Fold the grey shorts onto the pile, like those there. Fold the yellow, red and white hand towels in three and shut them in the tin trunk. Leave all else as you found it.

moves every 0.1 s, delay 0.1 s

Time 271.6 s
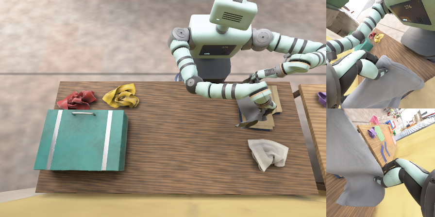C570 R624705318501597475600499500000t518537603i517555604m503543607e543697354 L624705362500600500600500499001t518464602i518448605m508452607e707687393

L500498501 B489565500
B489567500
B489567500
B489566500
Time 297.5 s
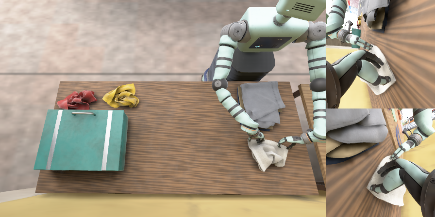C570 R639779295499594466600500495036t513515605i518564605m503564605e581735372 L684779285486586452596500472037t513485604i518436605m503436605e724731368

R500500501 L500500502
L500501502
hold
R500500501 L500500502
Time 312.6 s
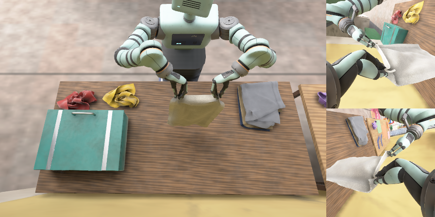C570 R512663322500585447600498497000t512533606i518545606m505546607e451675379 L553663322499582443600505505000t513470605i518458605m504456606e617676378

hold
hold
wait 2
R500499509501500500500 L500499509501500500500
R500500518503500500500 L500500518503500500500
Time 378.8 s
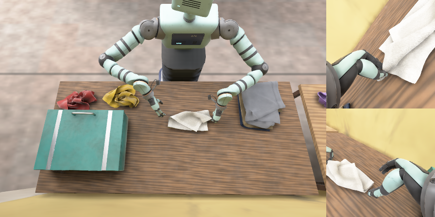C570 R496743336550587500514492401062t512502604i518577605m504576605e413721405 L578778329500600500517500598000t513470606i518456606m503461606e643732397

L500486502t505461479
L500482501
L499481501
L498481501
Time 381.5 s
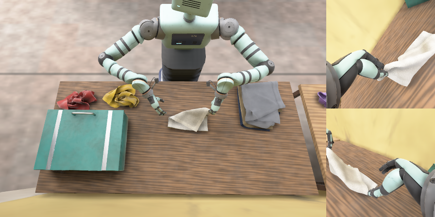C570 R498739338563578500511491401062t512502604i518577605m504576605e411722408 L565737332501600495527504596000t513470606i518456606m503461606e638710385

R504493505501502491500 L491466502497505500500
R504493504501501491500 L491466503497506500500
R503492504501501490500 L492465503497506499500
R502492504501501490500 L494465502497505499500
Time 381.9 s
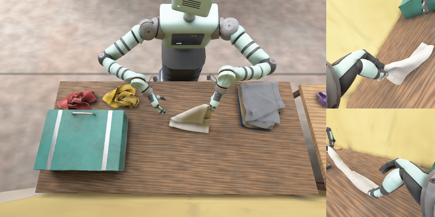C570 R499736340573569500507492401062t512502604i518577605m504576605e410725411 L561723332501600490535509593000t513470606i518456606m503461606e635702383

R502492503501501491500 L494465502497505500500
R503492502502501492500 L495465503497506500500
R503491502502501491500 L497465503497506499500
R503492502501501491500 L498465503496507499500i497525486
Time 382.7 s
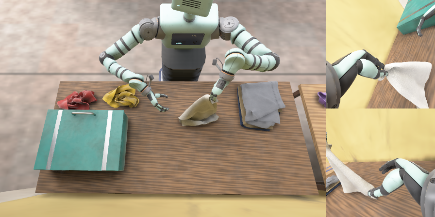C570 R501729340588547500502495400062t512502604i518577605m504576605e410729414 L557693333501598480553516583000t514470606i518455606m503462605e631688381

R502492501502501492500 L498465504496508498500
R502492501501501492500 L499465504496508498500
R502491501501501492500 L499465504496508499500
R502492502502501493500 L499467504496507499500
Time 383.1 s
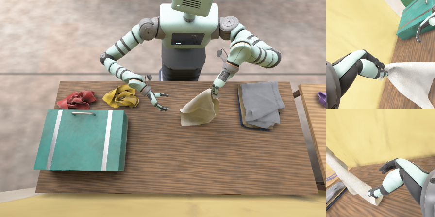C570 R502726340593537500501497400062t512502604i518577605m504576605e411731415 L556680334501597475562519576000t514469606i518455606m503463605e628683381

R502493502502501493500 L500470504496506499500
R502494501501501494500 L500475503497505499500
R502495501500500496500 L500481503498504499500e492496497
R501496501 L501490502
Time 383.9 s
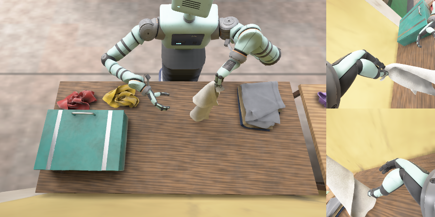C570 R503723340597526499499500400062t512502604i518577605m504576605e411734415 L556665335500595469571522567000t514469606i518455606m504465604e624677381

hold
L501499501
R501499501
hold
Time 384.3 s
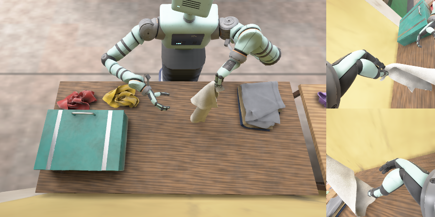C570 R503723340597526499499500400062t512502604i518577605m504576605e411734415 L556665335500595469571522567000t514469606i518455606m504465604e624677381

hold
R501498502 L501499502
hold
hold
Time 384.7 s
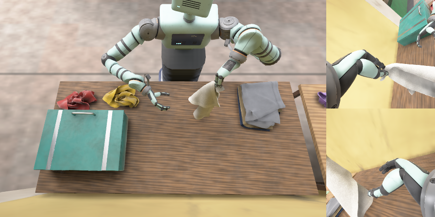C570 R503723340597526499499500400062t512502604i518577605m504576605e411734415 L556665335500595469571522567000t514469605i518455606m504465604e625677381

L501498501
hold
hold
hold
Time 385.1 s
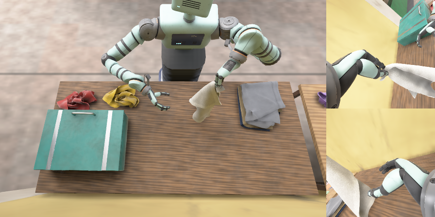C570 R503723340597526499499500400062t512502604i518577605m504576605e411734415 L556665335500595469571522567000t514469606i518455606m504465604e625677381

hold
hold
hold
hold
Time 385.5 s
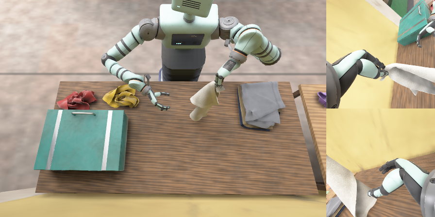C570 R503723340597526499499500400062t512502604i518577605m504576605e411734415 L556665335500595469571522567000t514469606i518455606m504465604e625677381

hold
hold
hold
hold
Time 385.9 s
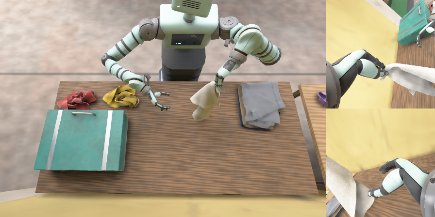C570 R503723340597526499499500400062t512502604i518577605m504576605e411734415 L556665335500595469571522567000t514469606i518455606m504465604e625677381

hold
hold
hold
hold
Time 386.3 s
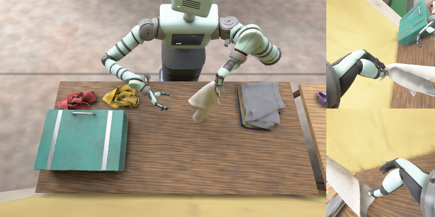C570 R503723340597526499499500400062t512502604i518577605m504576605e411734415 L556665335500595469571522567000t514469606i518455606m504465604e625677381

hold
hold
hold
hold
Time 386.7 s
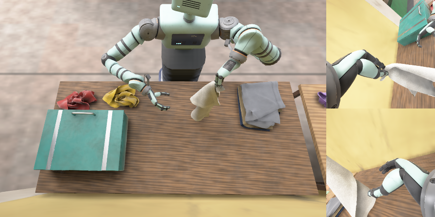C570 R503723340597526499499500400062t512502604i518577605m504576605e411734415 L556665335500595469571522567000t514469606i518455606m504465604e625677381

hold
hold
hold
hold
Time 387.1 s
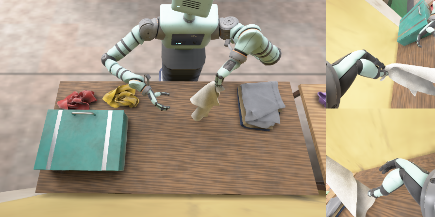C570 R503723340597526499499500400062t512502604i518577605m504576605e411734415 L556665335500595469571522567000t514469606i518455606m504465604e625677381

hold
hold
hold
hold
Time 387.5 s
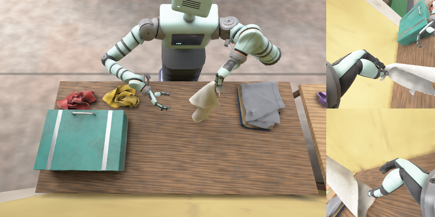C570 R503723340597526499499500400062t512502604i518577605m504576605e411734415 L556665335500595469571522567000t514469606i518455606m504465604e625677381

hold
hold
hold
hold
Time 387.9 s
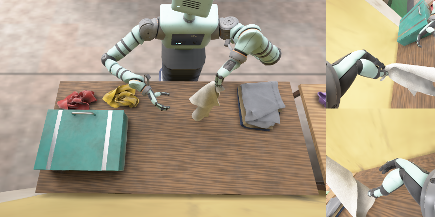C570 R503723340597526499499500400062t512502604i518577605m504576605e411734415 L556665335500595469571522567000t514469606i518455606m504465604e625677381

hold
hold
hold
hold
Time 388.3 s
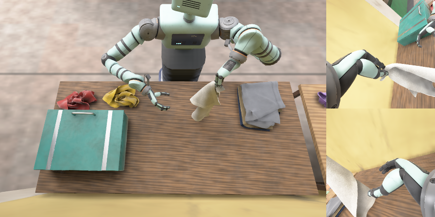C570 R503723340597526499499500400062t512502604i518577605m504576605e411734415 L556665335500595469571522567000t514469606i518455606m504465604e625677381

hold
hold
hold
hold
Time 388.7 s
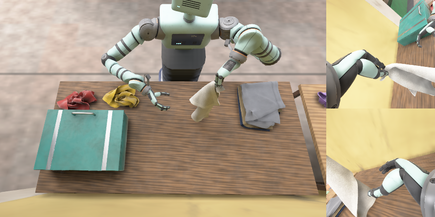C570 R503723340597526499499500400062t512502604i518577605m504576605e411734415 L556665335500595469571522567000t514469606i518455606m504465604e625677381

hold
hold
hold
hold
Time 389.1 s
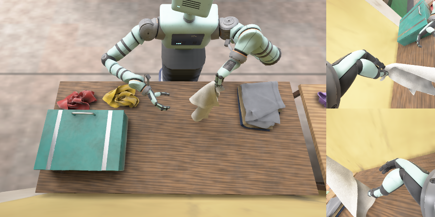C570 R503723340597526499499500400062t512502604i518577605m504576605e411734415 L556665335500595469571522567000t514469606i518455606m504465604e625677381

hold
hold
hold
hold
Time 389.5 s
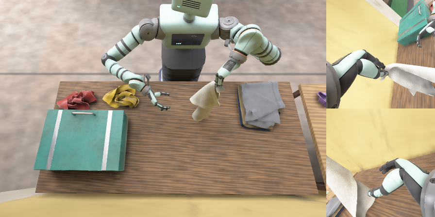C570 R503723340597526499499500400062t512502604i518577605m504576605e411734415 L556665335500595469571522567000t514469606i518455606m504465604e625677381

hold
hold
hold
hold
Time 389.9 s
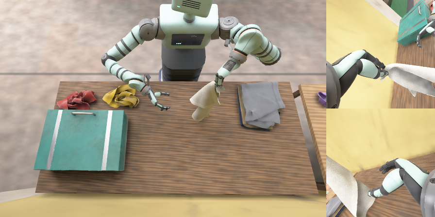C570 R503723340597526499499500400062t512502604i518577605m504576605e411734415 L556665335500595469571522567000t514469606i518455606m504465604e625677381

hold
hold
hold
hold
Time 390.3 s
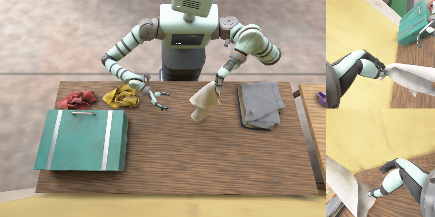C570 R503723340597526499499500400062t512502604i518577605m504576605e411734415 L556665335500595469571522567000t514469606i518455606m504465604e625677381

hold
hold
hold
hold
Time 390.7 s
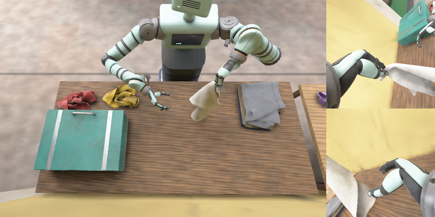C570 R503723340597526499499500400062t512502604i518577605m504576605e411734415 L556665335500595469571522567000t514469606i518455606m504465604e625677381

hold
hold
hold
hold
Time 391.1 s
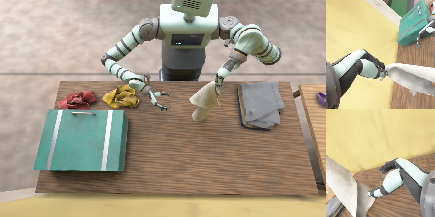C570 R503723340597526499499500400062t512502604i518577605m504576605e411734415 L556665335500595469571522567000t514469606i518455606m504465604e625677381

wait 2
L501498501500499500500
R501498501500501500500 L501498500500497501500
R502497500500503500500 L501498500499494503500
R503497499500504500500 L501499499499491504500
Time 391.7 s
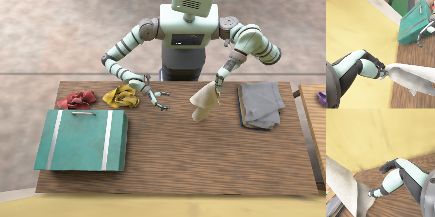C570 R503723340597526498498500400062t512502604i518577605m504576605e412734415 L556665335500595469569523569000t514469605i518455606m504465604e625677381

R504497499500504499500 L502499498499489504500
R504497499500504499500 L502499498498488504500
R504496499500504499500 L501498498498488505500
R504496499500504500500 L501498497498488505500
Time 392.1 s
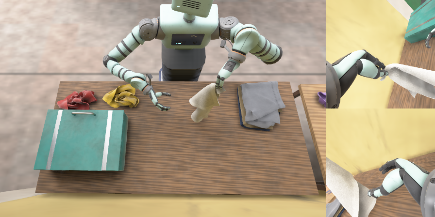C570 R505722339597525492492500400062t512502604i518577605m504576605e414738414 L556665333499594467555528579000t514469605i518455606m504465604e626675382

R504496499499504500500 L501498497498488505500
R504496499499504499500 L502498498499488505500
R504497499500505499500 L502498498499488505500
R504497499500505499500 L501498498498488505500
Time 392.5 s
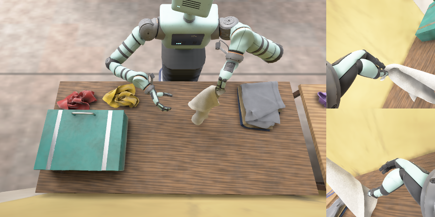C570 R506721338596524487487500401062t512502604i518577605m504576605e416741413 L557665332498594465539533586000t514469605i518455606m504465604e625674383

R504496500500504500500 L501499498498488504500
R503496500500504500500 L501499497498488504500
R503496499500504499500 L501498497499488505500
R504496500500504499500 L501498497499488505500
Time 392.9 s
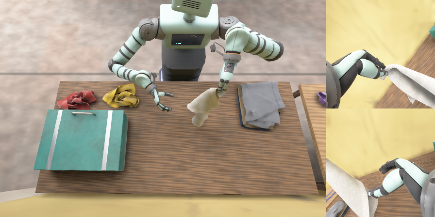C570 R507720337595523480479500402062t512502604i518577605m504576605e421745411 L557665330499593462518537591000t514469605i518455606m504464604e624671383

R505496500499505500500 L501498498498488505500
R504496500499505500500 L501499498498487505500
R504497501500504499500 L501499498498488504500
R504497501500504499500 L501498497499488504500
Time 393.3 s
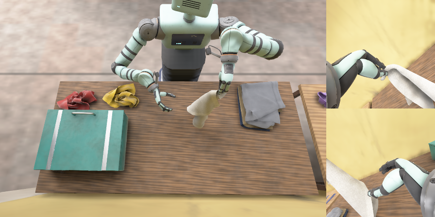C570 R509719336594522473472500404062t512502604i518577605m504576605e425749409 L557665328499592460498540592000t513469605i518455606m504464604e622668384

R504496501500504500500 L501498497499488505500
R504496501500504500500 L501499498498488505500
R504496501500504499500 L501498498498488505500
R504496502500504499500 L501498497498488505500
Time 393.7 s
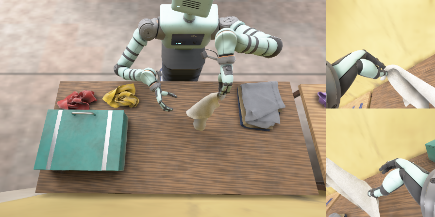C570 R510718336592521467466500406062t512502604i518577605m504576605e429752408 L557665326500591458478541589000t513468605i518455606m504464604e618664384

R504496502500503500500 L501498497498489506500
R504496501499503500500 L501499498498489506500
R504496501499503500500 L501499498498489506500
R504495502500503499500 L501499497498489507500
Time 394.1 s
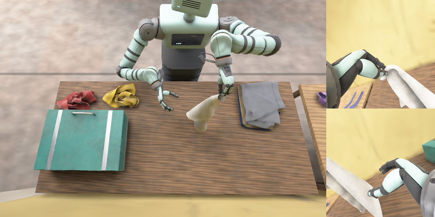C570 R512717336590521462462500408062t512502604i518577605m504576605e432753406 L558665324499590456460540582000t513468605i519455606m504464604e615661384

R504495502500503499500 L501498497498489507500
R504496501 L501498498499489506500
R504496502500502500500 L501498498499488506500
R504496502500503500500 L501499498498489506500
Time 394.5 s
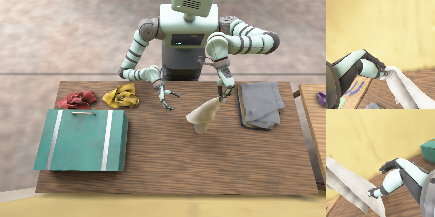C570 R513716336589520459458500409062t512502604i518577605m504576605e436755404 L558665322498589454442537573000t513468605i519455606m504464604e611658385

R505496501499503500500 L501498497498489506500
R505496501499503500500 L501499497498489507500
R504495502500503500500 L501499498498489507500
R504495502500503500500 L501498498498489506500e488491503
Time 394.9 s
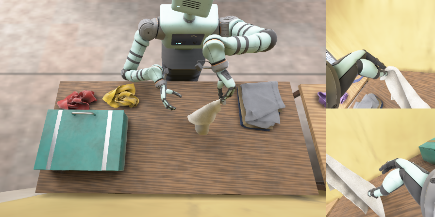C570 R515715336587519455454500411062t512502604i518577605m504576605e440756403 L558665320497587451427532561000t513468605i519455606m503464604e607655386

R505496502500503499500 L501498497498489506500e487488505
R505496502 L500498497498489507500e486488506
R504496502500502500500 L501499498498489507500e485488506
R504496501500503500500 L501499498498489506500
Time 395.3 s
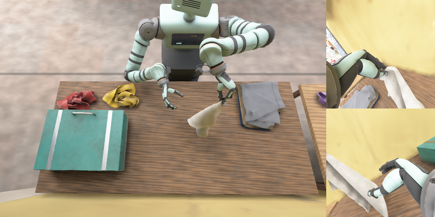C570 R517714336586519452451500413062t512502604i518577605m504576605e443757401 L558665318497586448415525547000t512468605i519455606m503464604e602649389

R505495501499503500500 L501498497498489506500e482490506
R505496501499503500500 L501499497499489506500e479485511
R504496502500503500500 L501498498499489507500e476484513
R504495502500503500500 L501498498498489507500e475487512
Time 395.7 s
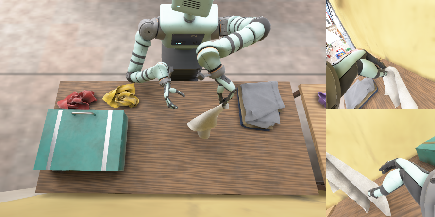C570 R519712336583518448447500415062t512502604i518577605m504576605e448757399 L558666316498584446407518531000t512467605i519455606m504467602e593643394

R505495502500503499500 L501498498498489506500e474491510
R504495501 L501498497498489506500e474494507
R504496501500502500500 L501498497498490505500e477498505
R503497501500502500500 L500498499499493504500e482501502
